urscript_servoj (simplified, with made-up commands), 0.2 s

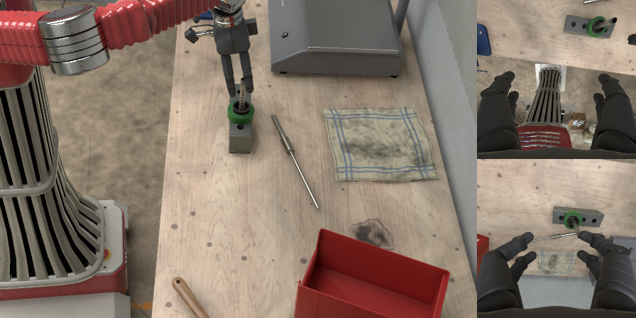R joints -51 136 57 95 -72 75 133, 562 -273 232, 17 1 -98, 0 100 1, 71, tips 18 -44 147, 18 44 146, -18 44 147, -18 -43 146. L joints 114 3 -88 77 -69 97 -14, 465 -77 295, 0 0 -100, 0 -100 0, 126, tips 18 74 147, 18 -74 147, -18 -74 147, -18 74 147. Torso joints 478. Camera 373 -1433 1246, 12 67 -73, 99 -12 5
right: servoj([-0.8961, 2.3710, 0.9946, 1.6585, -1.2526, 1.3086, 2.3198])
right: rq_move(111)
right: set_thumb([0.018, -0.044, 0.147])
right: set_index([0.018, 0.044, 0.146])
right: set_middle([-0.018, 0.044, 0.147])
right: set_ring([-0.018, -0.043, 0.146])
left: servoj([1.9903, 0.0498, -1.5421, 1.3474, -1.2057, 1.6972, -0.2442])
left: rq_move(0)
left: set_thumb([0.018, 0.074, 0.147])
left: set_index([0.018, -0.074, 0.147])
left: set_middle([-0.018, -0.074, 0.147])
left: set_ring([-0.018, 0.074, 0.147])
set_torso([0.478])

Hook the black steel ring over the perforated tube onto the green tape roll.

right: servoj([-0.8896, 2.3636, 0.9903, 1.6643, -1.2513, 1.3139, 2.3176])
right: set_thumb([0.018, -0.043, 0.147])
right: set_ring([-0.018, -0.044, 0.146])
